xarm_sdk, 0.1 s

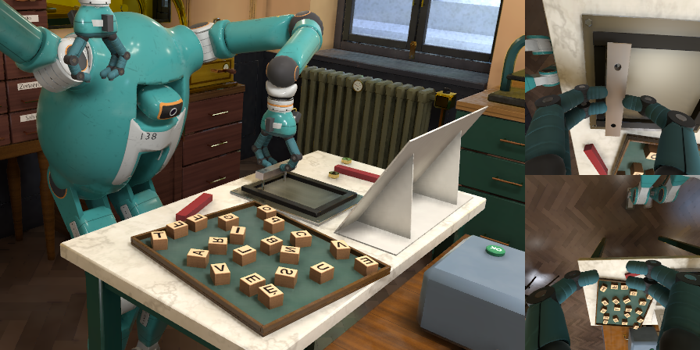R 301 -321 269, 0 0 -100, 0 100 0, 34, tips 0 -26 130, 12 25 131, -12 25 131. L 504 33 47, 0 1 -100, 100 -3 0, 18, tips 0 21 129, 12 -14 131, -12 -14 131. Base. Camera 1274 -1071 523, -55 76 -34, 79 61 6
right.set_servo_cartesian([301.1, -320.6, 268.9, -180.0, 0.1, 180.0])
right.set_gripper_position(228)
right.move_thumb(0.0, -26.1, 129.7)
right.move_index(11.5, 24.8, 130.7)
right.move_middle(-11.5, 24.8, 130.7)
left.set_servo_cartesian([504.0, 32.6, 47.3, -179.7, -0.5, 88.3])
left.set_gripper_position(119)
left.move_thumb(0.0, 21.1, 129.4)
left.move_index(11.5, -13.7, 130.8)
left.move_middle(-11.5, -13.7, 130.8)
base.move(0.0, 0.0, 0.0)

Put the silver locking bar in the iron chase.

right.set_servo_cartesian([301.0, -320.3, 268.9, -180.0, 0.1, 180.0])
right.set_gripper_position(229)
right.move_thumb(0.0, -25.8, 129.5)
right.move_index(11.5, 25.1, 130.2)
right.move_middle(-11.5, 25.1, 130.2)
left.set_servo_cartesian([504.5, 30.2, 47.8, -179.9, -0.3, 88.2])
left.set_gripper_position(22)
left.move_thumb(0.0, 8.4, 122.5)
left.move_index(11.5, -2.3, 125.0)
left.move_middle(-11.5, -2.3, 125.0)
